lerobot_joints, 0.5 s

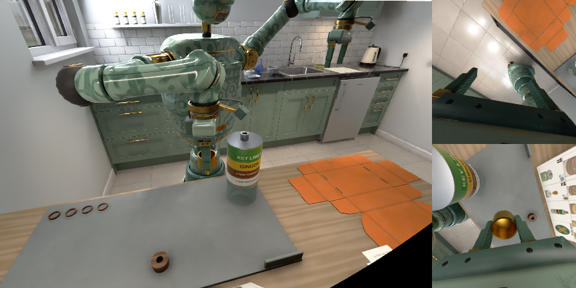R joints 103 62 -89 109 -124 116 -42, 448 -313 1077, 1 0 -100, 77 -64 1, 46. L joints -9 135 18 96 164 -102 49, 424 392 1232, 0 0 -100, 0 -100 0, 110. Torso joints 357. Base. Camera 781 -557 1366, -66 55 -51, 64 77 -2
{"right_j1.pos": 102.7, "right_j2.pos": 61.9, "right_j3.pos": -89.4, "right_j4.pos": 108.8, "right_j5.pos": -124.3, "right_j6.pos": 116.2, "right_j7.pos": -41.7, "right_grip.pos": 42, "left_j1.pos": -8.6, "left_j2.pos": 134.6, "left_j3.pos": 18.4, "left_j4.pos": 96.2, "left_j5.pos": 164.0, "left_j6.pos": -101.9, "left_j7.pos": 49.1, "left_grip.pos": 100, "t1.pos": 356.9, "forward.pos": 0.0, "left.pos": 0.0, "turn_left.pos": 0.0}

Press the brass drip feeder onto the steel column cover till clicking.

{"right_j1.pos": 108.1, "right_j2.pos": 46.5, "right_j3.pos": -84.6, "right_j4.pos": 109.7, "right_j5.pos": -121.2, "right_j6.pos": 124.3, "right_j7.pos": -28.9, "right_grip.pos": 32, "left_j1.pos": -8.5, "left_j2.pos": 134.6, "left_j3.pos": 18.4, "left_j4.pos": 96.3, "left_j5.pos": 164.0, "left_j6.pos": -101.8, "left_j7.pos": 49.1, "left_grip.pos": 100, "t1.pos": 356.9, "forward.pos": 0.0, "left.pos": 0.1, "turn_left.pos": 0.0}
